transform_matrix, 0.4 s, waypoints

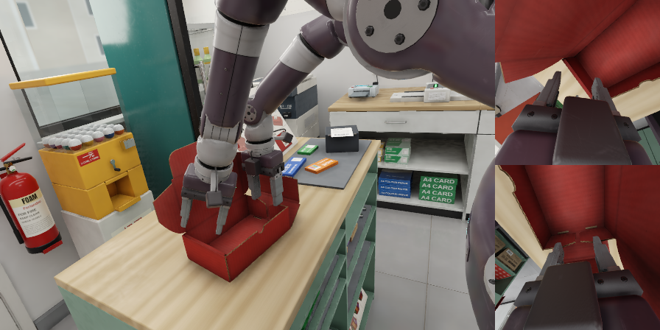R 574 -52 73, 1 0 -100, 100 3 1, 58. L 577 148 109, 36 12 -92, -70 -62 -35, 61. Base. Camera 117 446 432, 67 -65 -37, -73 -67 -14
right matrix: -0.029 1.000 0.005 0.574 1.000 0.029 -0.002 -0.052 -0.003 0.005 -1.000 0.073; gripper: 0.058
left matrix: 0.611 -0.703 0.364 0.577 -0.779 -0.616 0.116 0.148 0.143 -0.354 -0.924 0.109; gripper: 0.061
base: 0.000 0.000 0.000

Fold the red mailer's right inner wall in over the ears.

right matrix: -0.027 1.000 0.004 0.573 1.000 0.027 -0.003 -0.053 -0.003 0.003 -1.000 0.063; gripper: 0.059
left matrix: 0.947 -0.299 0.116 0.568 -0.309 -0.947 0.086 0.154 0.084 -0.118 -0.989 0.103; gripper: 0.048
base: 0.000 0.000 0.001
